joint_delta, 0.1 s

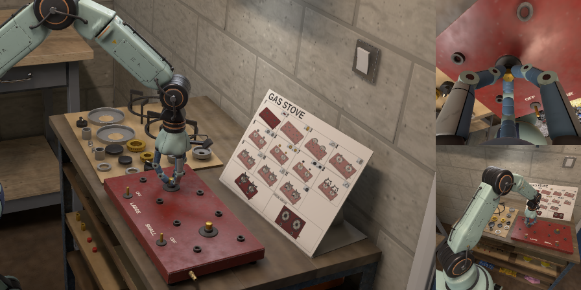R joints 27 34 90 5 49 120, 474 -249 78, 0 0 -100, -87 -50 0, 10, tips 0 -13 147, 11 7 146, -12 7 147. Torso joints 273. Base. Camera -149 -1677 988, 42 79 -46, 90 -44 7

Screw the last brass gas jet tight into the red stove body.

R500499501500500760490t500512494i487494493m514490491 B500500500
